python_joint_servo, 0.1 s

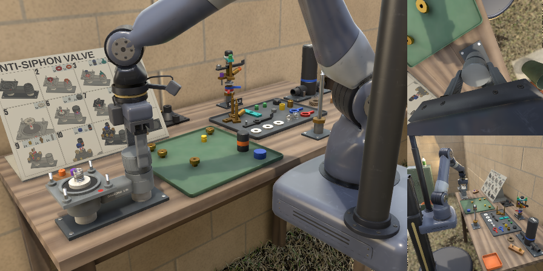R joints -55 36 83 -1 61 158, 329 386 107, 1 0 -100, -98 20 -1, 57. Torso joints 502. Base. Camera -346 723 443, 74 -56 -37, -62 -79 -4
arm.servo_j([-0.967, 0.627, 1.448, -0.011, 1.061, 2.749])
arm.gripper.move(0.057)
torso.move(0.502)
base.move(0.000, 0.000, 0.000)

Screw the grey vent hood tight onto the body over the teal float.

arm.servo_j([-0.966, 0.638, 1.440, -0.010, 1.063, 2.939])
arm.gripper.move(0.048)
